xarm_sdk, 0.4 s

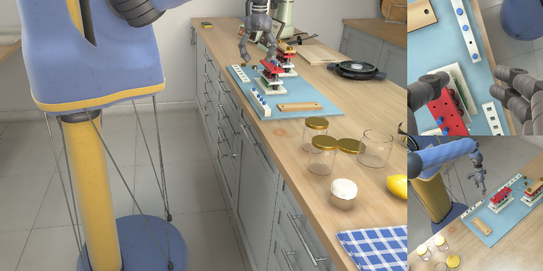R 590 -80 1104, 0 -1 -100, -78 63 -1, 59, tips 0 -48 177, 15 34 178, -15 32 178. Base. Camera -206 -1273 1518, 37 79 -48, 91 -42 0
arm.set_servo_cartesian([589.6, -80.2, 1103.6, -179.6, -0.4, -128.7])
arm.set_gripper_position(331)
arm.move_thumb(0.0, -48.5, 176.8)
arm.move_index(15.2, 34.3, 178.3)
arm.move_middle(-15.2, 32.4, 178.0)
base.move(0.0, 0.0, 0.0)

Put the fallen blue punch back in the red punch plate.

arm.set_servo_cartesian([588.6, -79.9, 1090.0, -179.4, 0.0, -126.4])
arm.set_gripper_position(168)
arm.move_thumb(0.0, -28.8, 176.9)
arm.move_index(15.2, 21.2, 178.4)
arm.move_middle(-15.2, 21.5, 178.1)
